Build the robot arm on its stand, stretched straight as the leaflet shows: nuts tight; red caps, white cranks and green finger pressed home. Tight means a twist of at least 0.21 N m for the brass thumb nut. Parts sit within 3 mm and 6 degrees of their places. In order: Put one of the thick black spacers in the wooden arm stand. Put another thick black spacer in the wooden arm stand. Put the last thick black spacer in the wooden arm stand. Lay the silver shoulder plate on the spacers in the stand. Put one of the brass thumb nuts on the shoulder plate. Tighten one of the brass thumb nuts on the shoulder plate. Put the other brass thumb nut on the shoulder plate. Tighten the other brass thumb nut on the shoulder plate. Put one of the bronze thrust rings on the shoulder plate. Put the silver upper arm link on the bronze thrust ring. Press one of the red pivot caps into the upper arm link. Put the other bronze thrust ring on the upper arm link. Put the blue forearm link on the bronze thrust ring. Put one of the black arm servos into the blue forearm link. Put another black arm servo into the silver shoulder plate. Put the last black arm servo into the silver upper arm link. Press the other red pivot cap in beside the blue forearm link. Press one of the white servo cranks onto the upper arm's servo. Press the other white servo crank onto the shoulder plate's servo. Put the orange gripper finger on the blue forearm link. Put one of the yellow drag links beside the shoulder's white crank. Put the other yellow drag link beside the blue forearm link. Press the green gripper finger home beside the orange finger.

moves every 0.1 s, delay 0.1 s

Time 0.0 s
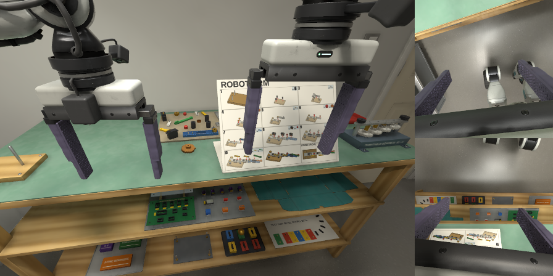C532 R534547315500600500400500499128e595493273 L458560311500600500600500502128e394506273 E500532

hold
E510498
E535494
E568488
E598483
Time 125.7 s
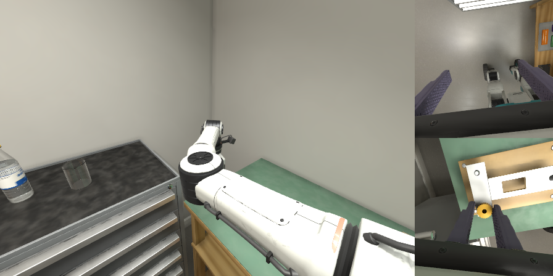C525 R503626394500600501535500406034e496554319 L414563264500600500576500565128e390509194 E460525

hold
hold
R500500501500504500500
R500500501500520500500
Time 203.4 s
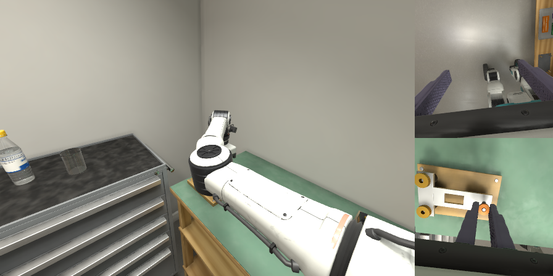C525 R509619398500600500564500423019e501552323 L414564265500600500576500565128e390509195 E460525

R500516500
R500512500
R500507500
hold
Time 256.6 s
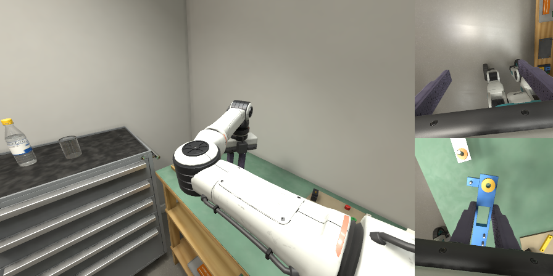C525 R522607388499600500594501534029e495547318 L414564264500600500576500565128e390509194 E460525

R478505516501480500500
R484510512501485500500
R491512506501492501500
R497510502
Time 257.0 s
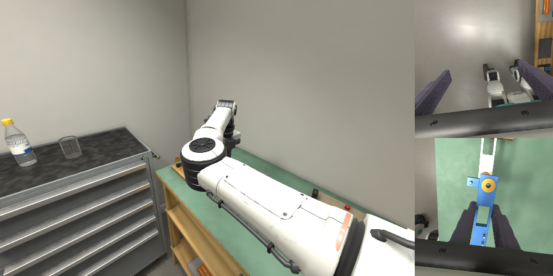C525 R512609395499600501578500563029e498547321 L414564264500600500576500565128e390509194 E460525

R500505500500500500500
hold
hold
R500502499
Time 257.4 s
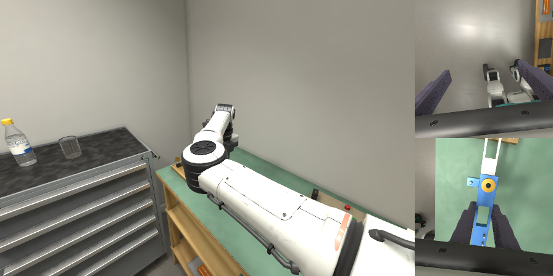C525 R511611396498600502576500565029e498548321 L414564264500600500576500565128e390509194 E460525

R499504499
R499505499
R500505500
R500505500
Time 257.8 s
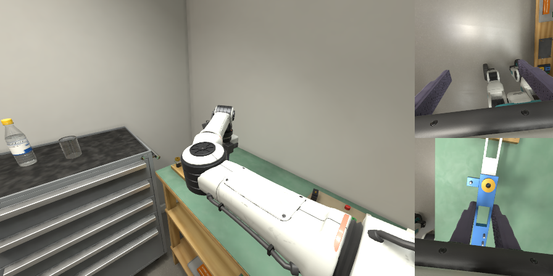C525 R511613395498600501576500564029e498549321 L414564264500600500576500565128e390509194 E460525

R500504500
hold
R500500500
hold
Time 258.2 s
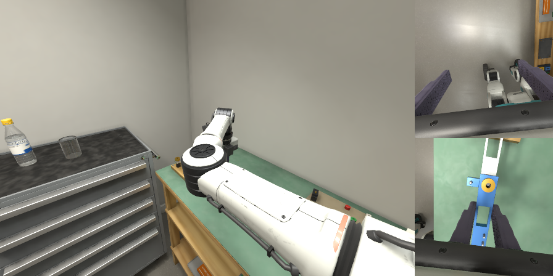C525 R511615395498600501577500564029e498550320 L414564264500600500576500565128e390509194 E460525

hold
R500504500
R500508500
R501510500
R501510501
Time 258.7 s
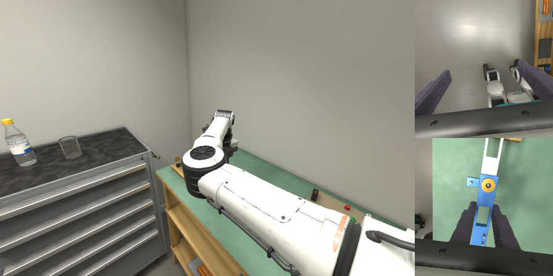C525 R511617395498600501576500564029e498551320 L414564264500600500576500565128e390509194 E460525

R500508501
R500505500
hold
hold
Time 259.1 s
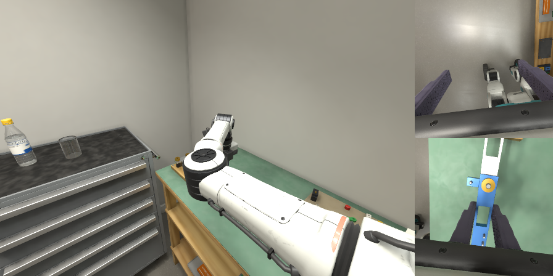C525 R511620396498600502577500564029e498553321 L414564264500600500576500565128e390509194 E460525

hold
R500500500500500500510
R500500500500500500508
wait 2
R500496500
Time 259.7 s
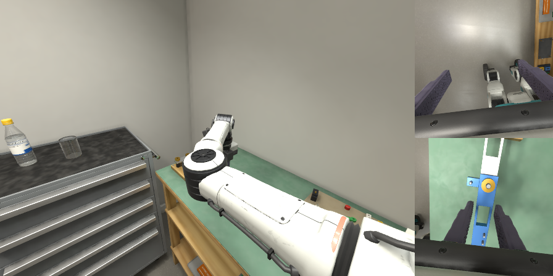C525 R511620396498600502577500564039e498553321 L414564264500600500576500565128e390509194 E460525

R500488500
R506480497500505500500
R516475492500513500500
R528479487499522500500
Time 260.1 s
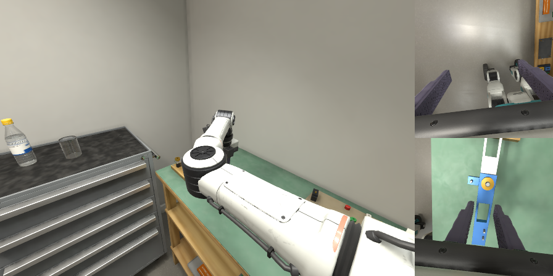C525 R512616395498600502578500562037e498551320 L414564264500600500576500565128e390509194 E460525

R537489483499529501500
R542498480499533501500
R542502480499534500500
R543503480498535499500
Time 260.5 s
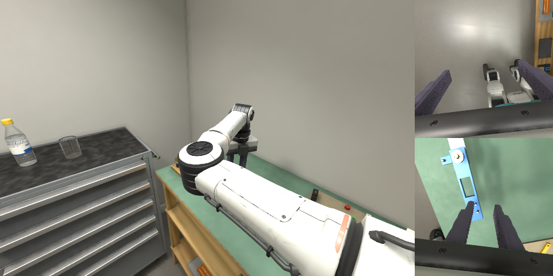C525 R527610388497600502597502526037e496548319 L414564264500600500576500565128e390509194 E460525

R543503479498535500500
R543503479499534500500
R543503480499534500500
R543502480499534500500
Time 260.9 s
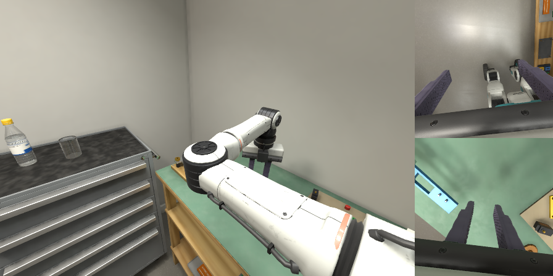C525 R546611380498600502596503473037e499549321 L414564264500600500576500565128e390509194 E460525

R543502480499534499500
R543503480499534499500
R543503480499534500500
R543502480499534500500
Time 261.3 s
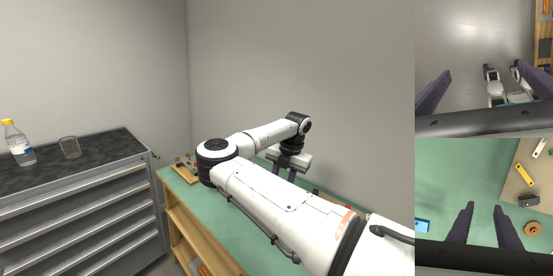C525 R565612371499600502569502428037e505550326 L414564264500600500576500565128e390509194 E460525

R543502480499534500500
R543503479499534500500
R543503479499534500500
R543502480499534500500e531503512
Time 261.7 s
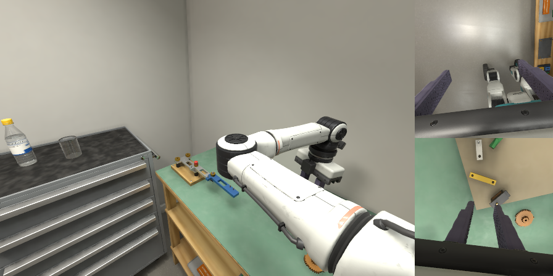C525 R584613362498600501524502403037e516549333 L414564264500600500576500565128e390509194 E460525

R542502480499534500500e532504510
R542503480499534499500
R543503480500534499500
R543502480500534500500
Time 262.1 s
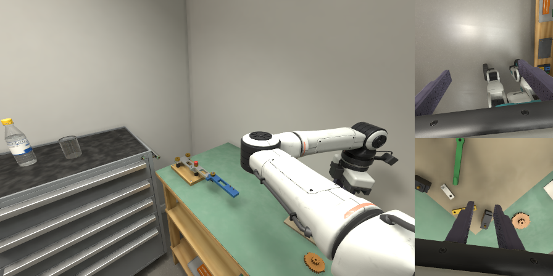C525 R603615354499600501472500404037e530550338 L414564265500600500576500565128e390509194 E460525

R543502480500535500500
R543503480499535499500
R543503480499534499500
R543502480500534500500
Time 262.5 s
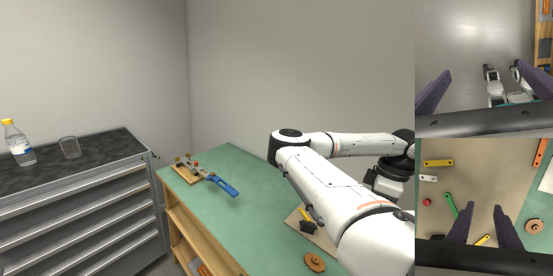C525 R622616345499600500427500432037e548550340 L414564264500600500576500565128e390509194 E460525

R543502480500534500500
R543503480500534499500e541502492
R543503480500535499500e539502490
R543502480500535499500 Le500500500
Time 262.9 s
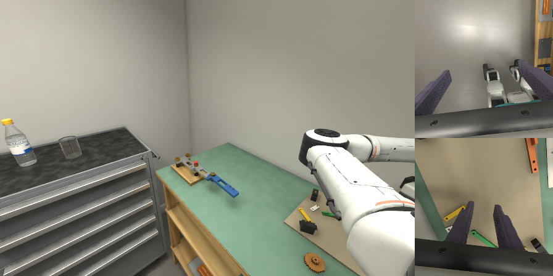C525 R641617336499600500403499477037e567549338 L414564264500600500576500565128e390509194 E460525

R542502480500534499500e541499483
R543502480500534499500
R543503480500535499500
R540503481500533499500
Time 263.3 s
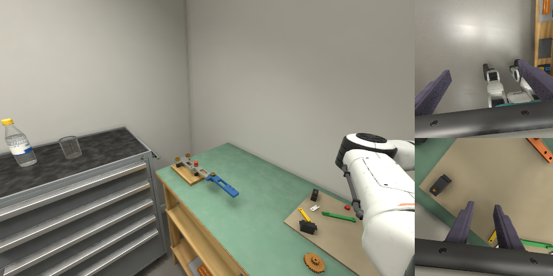C525 R660618328499600500404499530037e585549331 L414564265500600500576500565128e390509194 E460525

R537504482500530499500
R531507485500525500500
R525509488500520500500
R518510493500514499500
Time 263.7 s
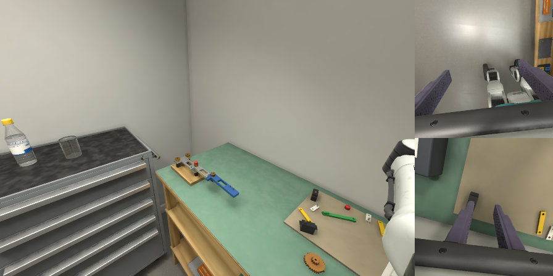C525 R676620320499600499427500569037e602547319 L414564264500600500576500565128e390509194 E460525

R510510497501508499500
R504507499501503499500
hold
hold
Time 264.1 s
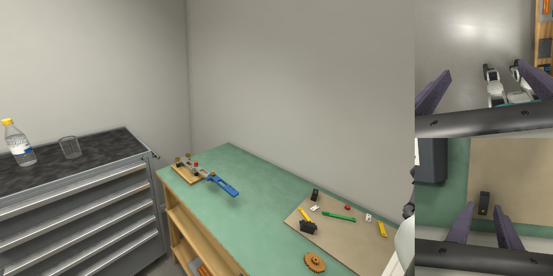C525 R682624318500600500438500578037e607546314 L414564264500600500576500565128e390509194 E460525

hold
hold
R500505500
R499511500500499500500
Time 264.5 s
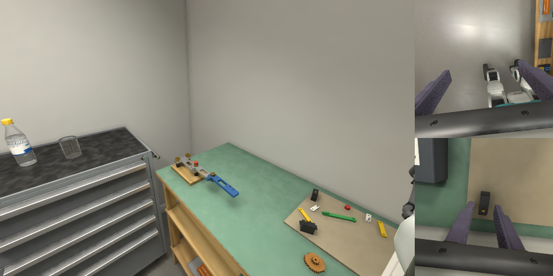C525 R682624318500600500438500578037e607546314 L414564264500600500576500565128e390509194 E460525

R499514500
R500514500
R500511501
R500507500
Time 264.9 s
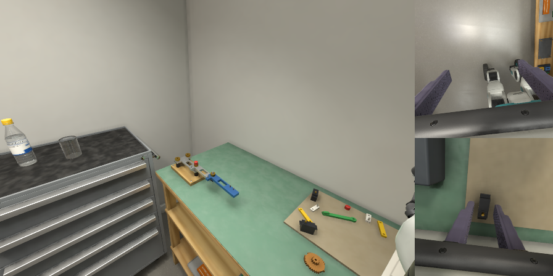C525 R681630318500600500437500578037e608546313 L414564264500600500576500565128e390509194 E460525

hold
hold
R500500500500500500462
hold
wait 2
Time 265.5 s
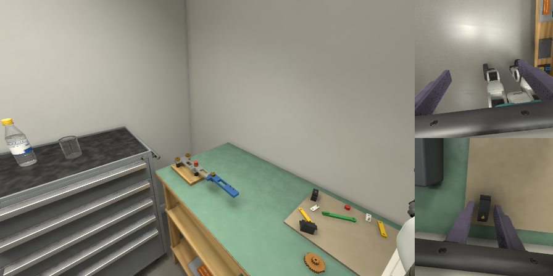C525 R681631318500600500437500578037e608547312 L414564264500600500576500565128e390509194 E460525

hold
hold
R500499500
R500492500
R500485500
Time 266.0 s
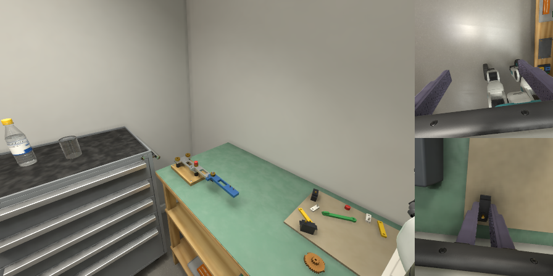C525 R681631318500600500437500578019e608547312 L414564264500600500576500565128e390509194 E460525

R500483500
R500485500
R500491500
hold
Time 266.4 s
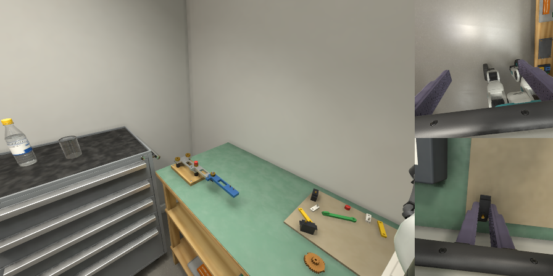C525 R682625318500600500437500578019e607546314 L414564264500600500576500565128e390509194 E460525

R500499500
hold
R499500500500499500500
R495500502500496500500
R489498505500491500500
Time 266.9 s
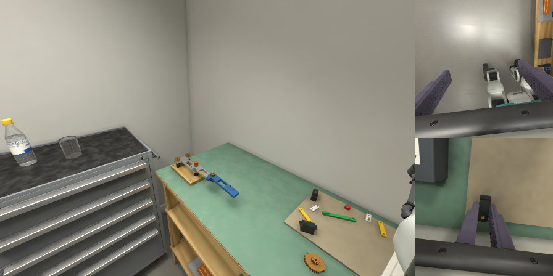C525 R681624318500600500436500577019e607546314 L414564265500600500576500565128e390509194 E460525

R479496510499483500500
R470496514499476500500
R463495517500471500500
R459494519500468501500e461506527
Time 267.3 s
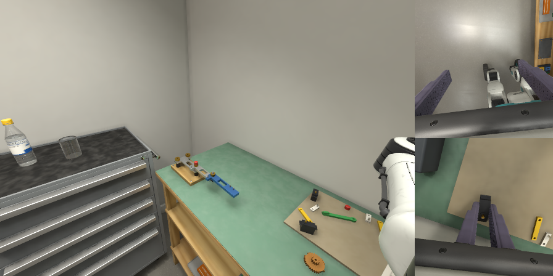C525 R671622323501600500417500555019e598547323 L414564264500600500576500565128e390509194 E460525

R458494519500466501500
R459495519499466501500
R458494519500466501500
R458494519500466501500
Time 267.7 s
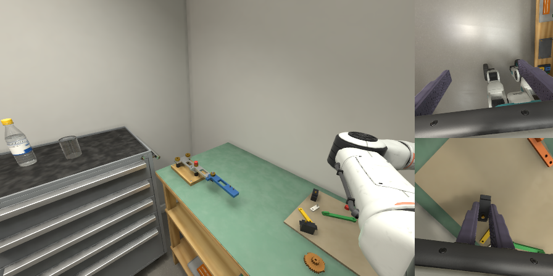C525 R652620331500600501400500507019e579549334 L414564264500600500576500565128e390509194 E460525

R458494519500466501500
R458494519500466501500
R459494519500466500500
R459495519500466500500e460502504
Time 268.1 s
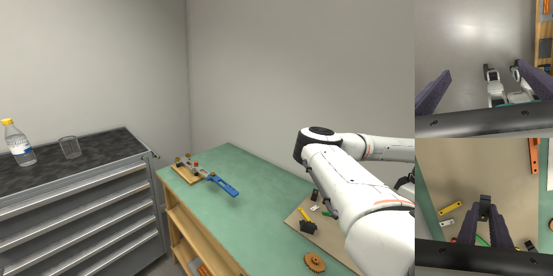C525 R634617339500600501410500457019e561548339 L414564264500600500576500565128e390509194 E460525

R458494519500466501500e462501502
R458494519500466501500e462500499
R459494519501467500500
R459495519501467500500
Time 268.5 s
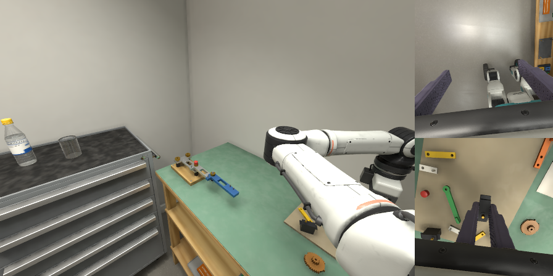C525 R615614348499600501444501417019e543548340 L414563265500600500576500565128e390509194 E460525

R458495519500466501500
R458494519500466501500
R459494519501466500500
R459494519501467500500
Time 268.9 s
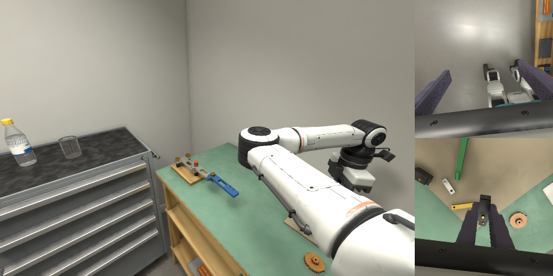C525 R597612356499600501492501400019e527547337 L414564264500600500576500565128e390509194 E460525

R458494520501467500500
R458494520501466500500
R459494519501466500500
R459494519501467500500
